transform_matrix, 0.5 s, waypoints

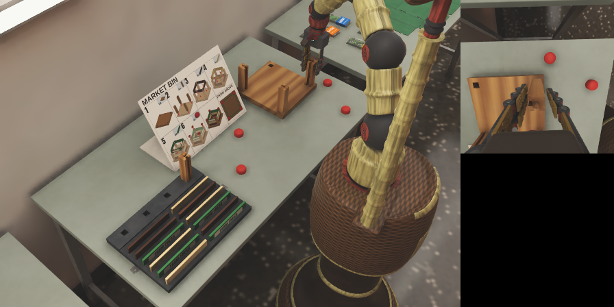R 452 -492 936, 0 1 -100, -99 15 0, 44. Base. Camera -118 1140 2306, 34 -57 -75, -86 -50 0
matrix: -0.148 -0.989 0.000 0.452 -0.989 0.148 0.011 -0.492 -0.011 0.002 -1.000 0.936; gripper: 0.044
base: 0.000 0.000 0.000

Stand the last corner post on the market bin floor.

matrix: -0.148 -0.989 0.001 0.453 -0.989 0.148 0.010 -0.489 -0.010 0.001 -1.000 1.019
